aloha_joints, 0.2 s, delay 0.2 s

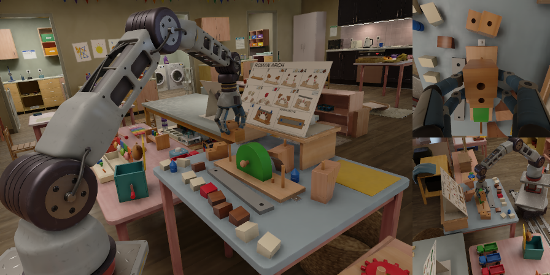R joints 32 46 67 0 68 23, 895 -367 164, 0 0 -100, 57 -82 0, 41, tips 18 -29 146, 18 28 146, -18 28 146, -18 -29 146. Torso joints 332. Base. Camera -126 -319 472, 95 5 -31, 2 -100 -9
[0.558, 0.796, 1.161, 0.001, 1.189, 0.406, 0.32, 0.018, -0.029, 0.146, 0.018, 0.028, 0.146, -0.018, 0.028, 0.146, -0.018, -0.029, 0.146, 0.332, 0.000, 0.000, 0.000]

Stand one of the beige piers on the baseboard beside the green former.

[0.550, 0.814, 1.179, 0.002, 1.143, 0.442, 0.21, 0.018, -0.001, 0.135, 0.018, -0.010, 0.128, -0.018, -0.011, 0.128, -0.018, 0.011, 0.129, 0.332, 0.000, 0.000, 0.000]
